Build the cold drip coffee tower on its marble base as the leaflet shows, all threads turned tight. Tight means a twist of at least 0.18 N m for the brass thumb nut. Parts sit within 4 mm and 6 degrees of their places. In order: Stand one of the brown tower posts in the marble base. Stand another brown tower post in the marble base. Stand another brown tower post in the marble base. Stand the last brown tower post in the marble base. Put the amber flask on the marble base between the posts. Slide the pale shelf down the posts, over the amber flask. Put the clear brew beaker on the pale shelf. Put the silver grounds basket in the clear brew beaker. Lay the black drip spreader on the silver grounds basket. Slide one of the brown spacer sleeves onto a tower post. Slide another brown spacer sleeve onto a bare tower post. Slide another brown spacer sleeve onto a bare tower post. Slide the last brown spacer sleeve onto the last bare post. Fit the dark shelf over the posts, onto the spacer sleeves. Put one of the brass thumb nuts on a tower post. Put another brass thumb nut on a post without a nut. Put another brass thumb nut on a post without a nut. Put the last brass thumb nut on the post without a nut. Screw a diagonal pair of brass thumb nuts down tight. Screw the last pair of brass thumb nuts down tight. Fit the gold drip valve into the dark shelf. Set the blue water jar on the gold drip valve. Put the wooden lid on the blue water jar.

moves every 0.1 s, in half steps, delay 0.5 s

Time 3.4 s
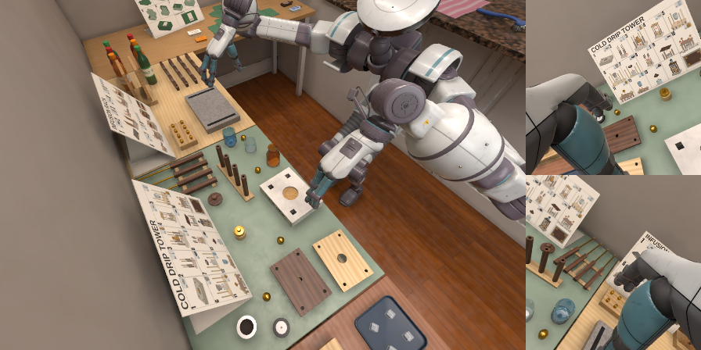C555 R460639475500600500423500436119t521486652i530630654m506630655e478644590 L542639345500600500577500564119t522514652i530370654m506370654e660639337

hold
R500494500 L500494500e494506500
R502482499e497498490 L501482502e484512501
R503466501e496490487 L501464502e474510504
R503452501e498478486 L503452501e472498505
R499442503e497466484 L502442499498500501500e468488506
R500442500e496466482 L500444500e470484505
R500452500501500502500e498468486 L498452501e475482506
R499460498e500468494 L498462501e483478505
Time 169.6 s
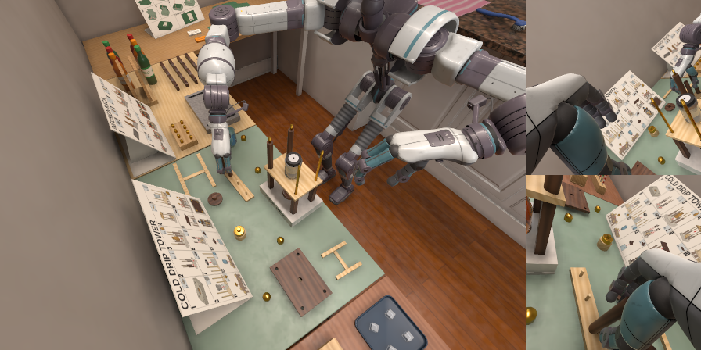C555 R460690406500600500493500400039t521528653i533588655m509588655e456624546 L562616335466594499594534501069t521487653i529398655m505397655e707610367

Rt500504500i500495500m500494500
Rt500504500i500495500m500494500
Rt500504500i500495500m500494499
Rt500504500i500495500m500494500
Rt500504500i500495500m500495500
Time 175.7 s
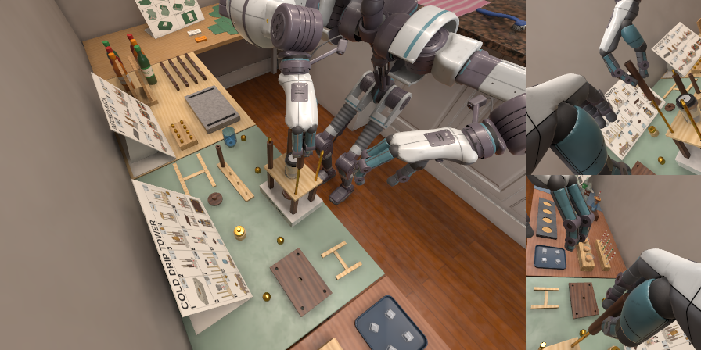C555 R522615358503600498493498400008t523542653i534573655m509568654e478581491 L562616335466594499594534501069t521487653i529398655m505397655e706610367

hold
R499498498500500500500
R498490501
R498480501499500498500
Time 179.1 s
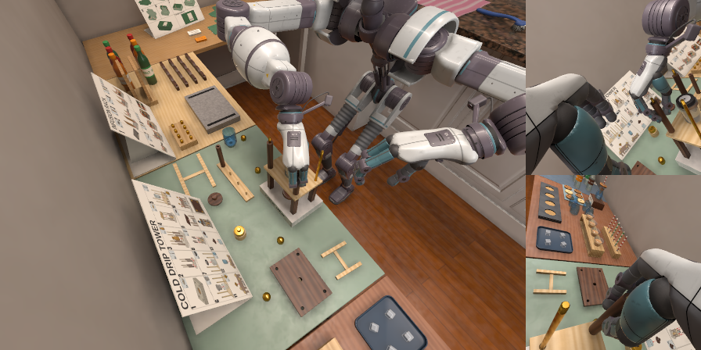C555 R522650358504600495493496400008t522542653i534573655m509568655e472598492 L562616335466594499594534501069t521487653i529398655m505397655e706610367

Rt499500500i499500500m500499500
Rt500499500i500501500m500501500
hold
Rt500499500i500501500m500502500
hold
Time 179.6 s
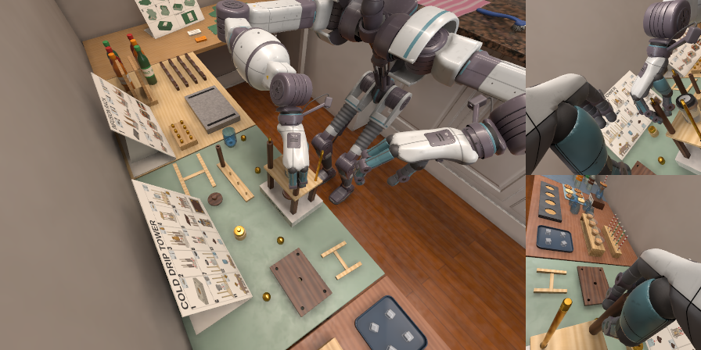C555 R522651358504600495493496400008t522542653i535573655m509568655e472599492 L562616335466594499594534501069t521487653i529398655m505397655e706610367

Rt500495499i499505499m500506500
Rt500492500i500510499m500513500
Rt500490500i499510499m500514500
Rt500492500i500508500m500511500
Rt500496500i500503500
Rt500499500i500501500
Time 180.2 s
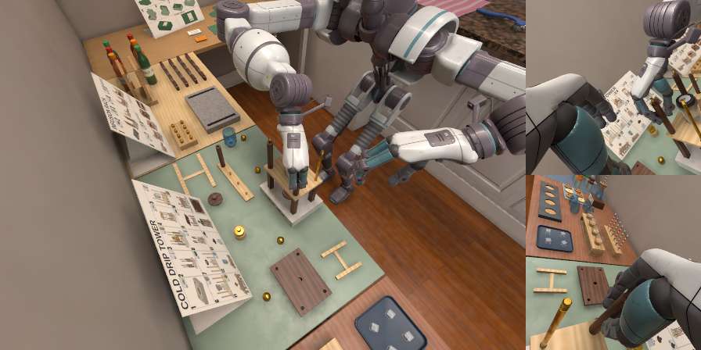C555 R522651358504600495493496400013t522540654i534575656m509570655e472599492 L562616335466594499594534501069t521487653i529398655m505397655e706610367

Rt500501500
hold
R500480500
R500444500e506466500
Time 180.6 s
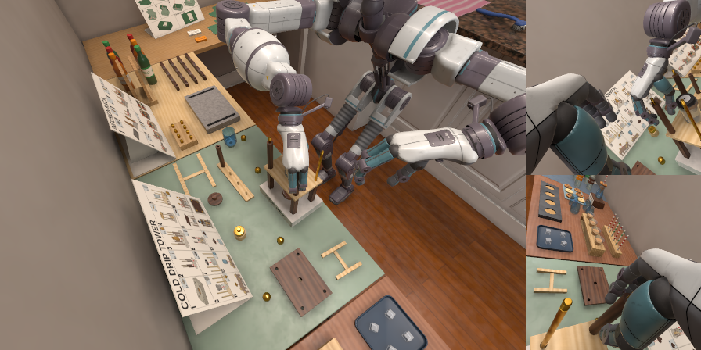C555 R522651358504600495493496400034t522530653i534585655m509584655e472599492 L562616335466594499594534501069t521487653i529398655m505397655e706610367

R500412500e510450499
R502400499e512448498
R486414502501500502500t500498500i500502500m500502500e509460501
R455436504503500501500e500470515
R429466514503500501500e489490524
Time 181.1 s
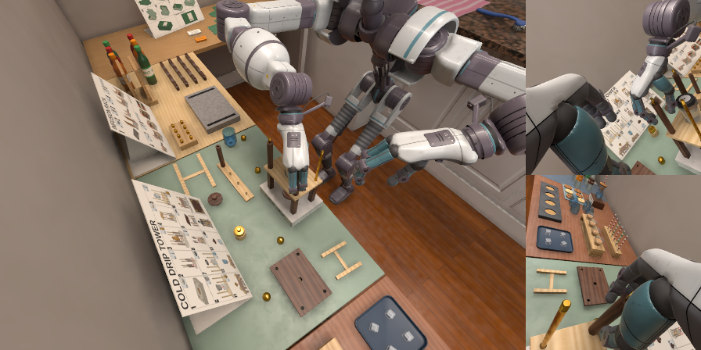C555 R522648358504600495493496400036t522530653i534586655m509586655e472599492 L562616335466594499594534501069t521487653i529398655m505397655e706610367

R417492524503500501500e480504536
R425516536503500501500
R437526541503500501500
R451528543
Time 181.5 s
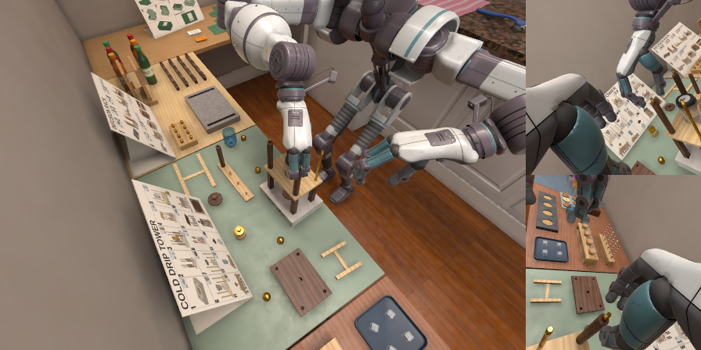C555 R520631359503600495493496400038t522529653i534587655m509587655e474590492 L562616335466594499594534501069t521487653i529398655m505397655e707610367

R454528542
R447534550501500502500e475518554
R436544564e471524568
R427552575e469528581
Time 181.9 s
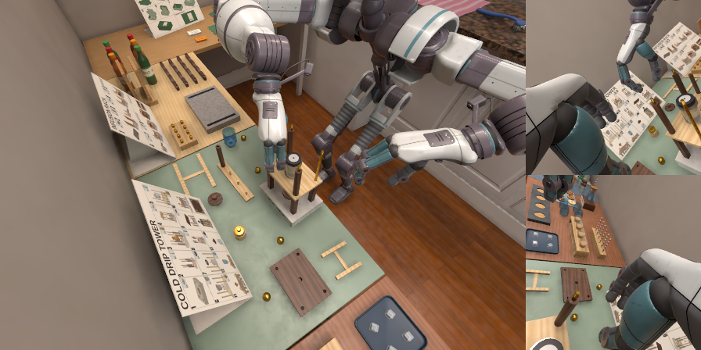C555 R505630364502600497493497400040t522528653i534588655m509588655e471590499 L562616335466594499594534501069t521487653i529398655m505397655e707609367

R427554580502500499500
R427556580
R428558577e478540584
R426554578503500501500e484534581
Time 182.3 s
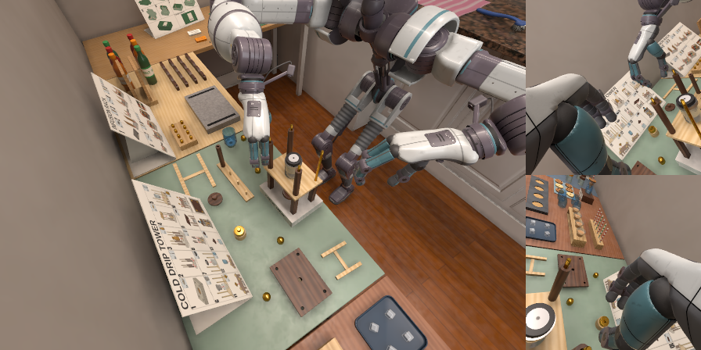C555 R495636373501600498493498400040t522528653i534588655m509588655e465594509 L562616335466594499594534501069t521487653i529398655m505397655e707610367

R426554578e487532579
R426554578e491530578
R427558580502500499500e494530582
R426554578
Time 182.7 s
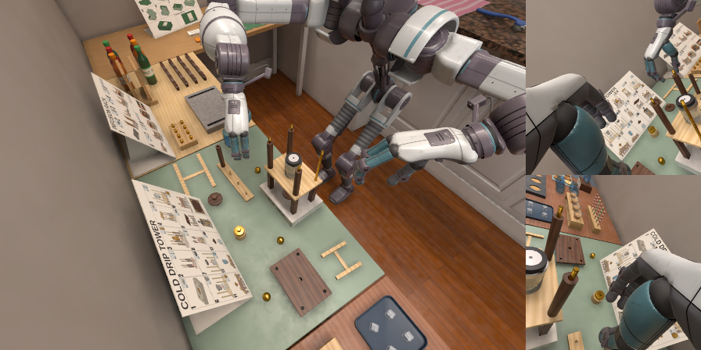C555 R480647389501600498493498400040t522528653i534588655m509588655e459601526 L562616335466594499594534501069t521487653i529398655m505397655e707610367

R428554577
R444544562
R470522532
R492504507
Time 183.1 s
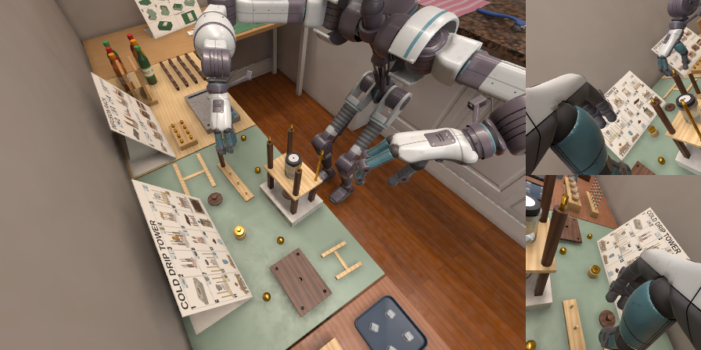C555 R465658404500600499493499400040t522528653i534588655m509588655e456608543 L562616335466594499594534501069t521487653i529398655m505397655e706610367

R501500497503500501500
hold
R500500500
hold
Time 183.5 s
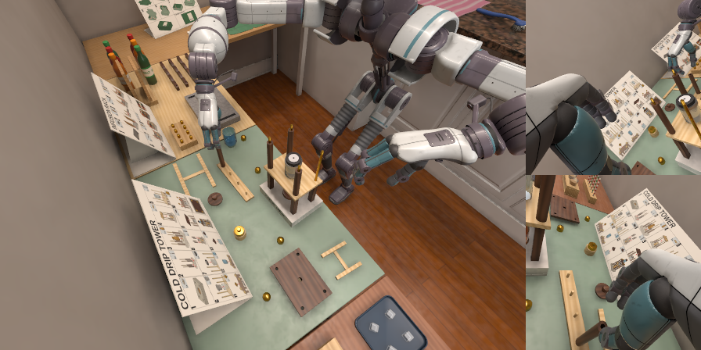C555 R452668418500600499493499400040t522528653i534588655m509588655e456615558 L562616335466594499594534501069t521487653i529398655m505397655e707610367

hold
hold
R500498500
hold
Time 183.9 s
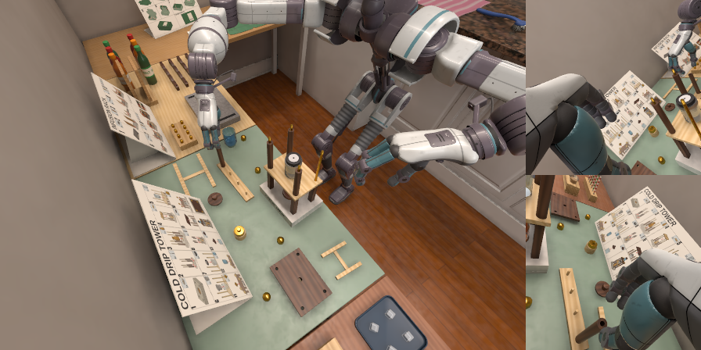C555 R452668418500600500493500400040t522528653i534588655m509588655e456615558 L562616335466594499594534501069t521487653i529398655m505397655e707610367

hold
R498500501
hold
R500504500
R500526500e500506500
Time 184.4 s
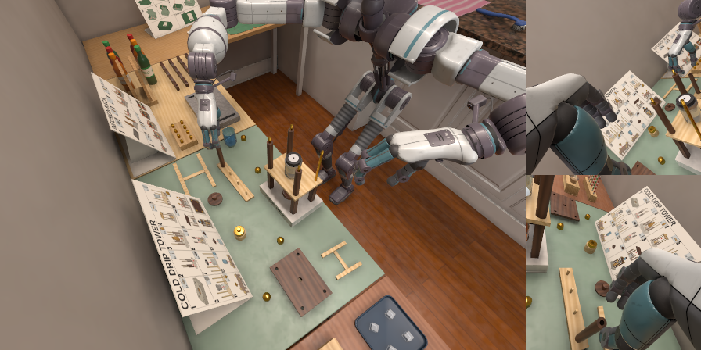C555 R452668418500600500493500400040t522528653i534588655m509588655e456615558 L562616335466594499594534501069t521487653i529398655m505397655e707610367

R500550500e500516500
R498562501e500522500
R500558500
R500552500
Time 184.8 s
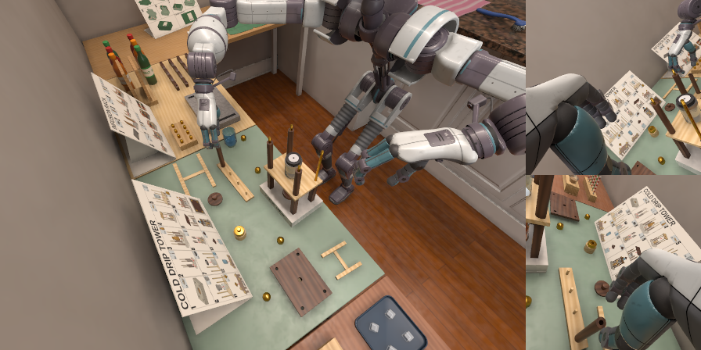C555 R452668418500600500493500400040t522528653i534588655m509588655e456615558 L562616335466594499594534501069t521487653i529398655m505397655e707610367

R500550500
R500552500
R500548500
R500534500e501508502
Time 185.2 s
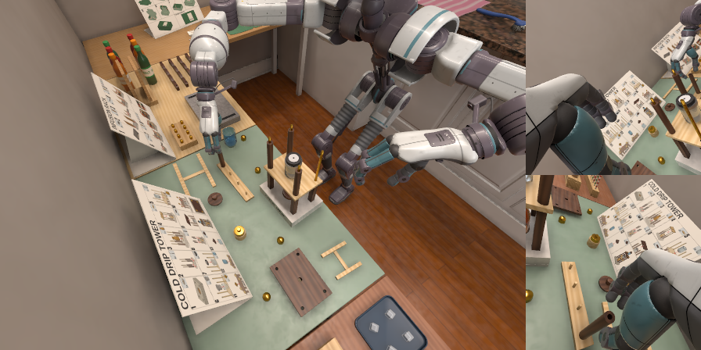C555 R451677418500600500493500400040t522528653i534588655m509588655e456618558 L562616335466594499594534501069t521487653i529398655m505397655e707610367

hold
hold
Rt500502500i500498500m500498500
Rt500505500i500495500m500495500
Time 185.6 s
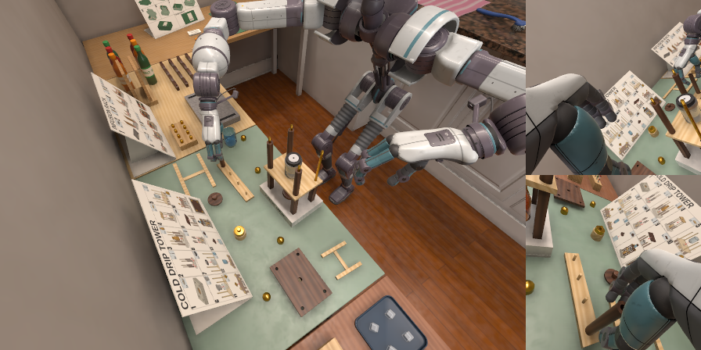C555 R451687418500600500493500400040t522528653i534588655m509588655e456623558 L562616335466594499594534501069t521487653i529398655m505397655e706610367

R500500500i500495500
Rt500504500i500495500m500495500
Rt500504500i500495500m500495500
Ri500495500m500495500
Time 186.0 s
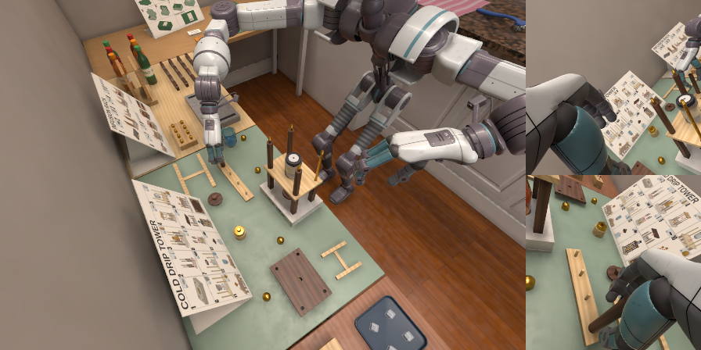C555 R451690418500600500493500400040t522528653i534588655m509588655e456624558 L562616335466594499594534501069t521487653i529398655m505397655e706610367

Rt500504500i500495500m500495500
Rt499504500i500495500m500495500
Rt499504500i500495500m500495500
Rt500504500i500494500m500495500
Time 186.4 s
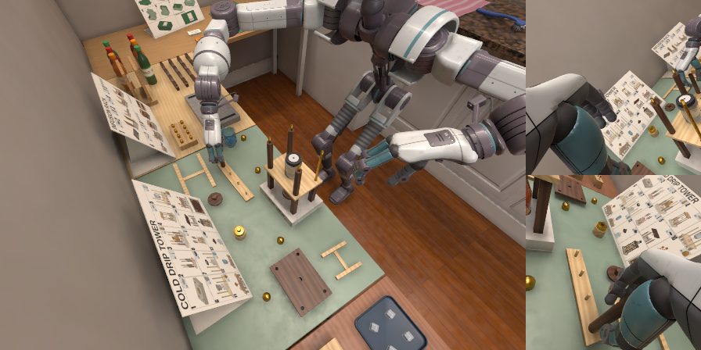C555 R451690418500600500493500400029t522533653i534582655m509582655e456624558 L562616335466594499594534501069t521487653i529398655m505397655e706610367

Rt500504500i500494500m500495500
Rt501500500i500499500m500495500
Rm500495500
Rt500503499i499497499m500499499
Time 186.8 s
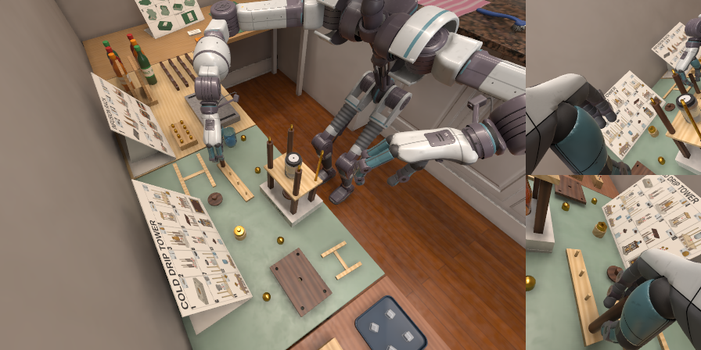C555 R451690418500600500493500400018t521538653i534576655m509576655e456624558 L562616335466594499594534501069t521487653i529398655m505397655e706610367

Rt500508498i499494498m500499498
Rt500511497i499493498m500499498
Rm500498499
Rm500497499
